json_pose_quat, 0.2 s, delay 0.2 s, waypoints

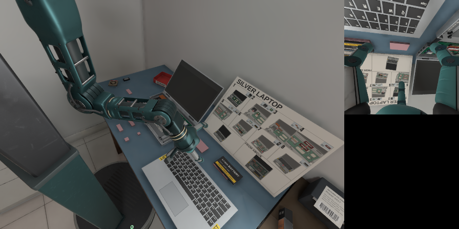R 239 -336 890, 62 -17 -77, 60 73 32, 140, tips 0 -78 153, 67 39 153, -68 39 153. Base. Camera -140 -401 1419, 63 29 -72, 49 -87 8
{"arm": {"position": [0.239, -0.336, 0.890], "rotation": [0.339, 0.362, 0.867, 0.043], "gripper": 0.140, "thumb": [0.000, -0.078, 0.153], "index": [0.067, 0.039, 0.153], "middle": [-0.068, 0.039, 0.153]}, "base": [0.000, 0.000, 0.000]}

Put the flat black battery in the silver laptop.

{"arm": {"position": [0.224, -0.416, 0.880], "rotation": [0.175, 0.149, 0.973, 0.004], "thumb": [0.000, -0.079, 0.153], "middle": [-0.068, 0.040, 0.153]}}
